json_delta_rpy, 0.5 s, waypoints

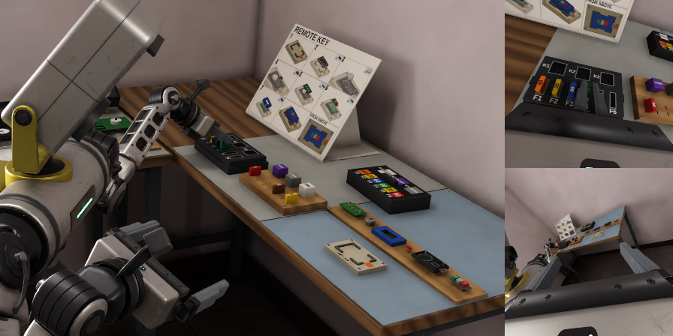R 327 -263 289, 38 91 -15, 83 -41 -36, 110. L 219 795 62, 66 49 -57, 60 -80 0, 8. Base. Camera 502 -1175 792, -10 92 -37, 99 13 7

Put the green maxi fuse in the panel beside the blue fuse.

{"right": {"position": {"x": 0.1, "y": 0.2, "z": -0.1}}, "left": {"position": {"x": 0.4, "y": 0.1, "z": -32.2}, "rotation": {"roll": -1.2, "pitch": 1.5, "yaw": -0.1}, "grip": 0.00}, "base": {"forward": -0.1, "left": 0.0, "turn_left": 0.0}}
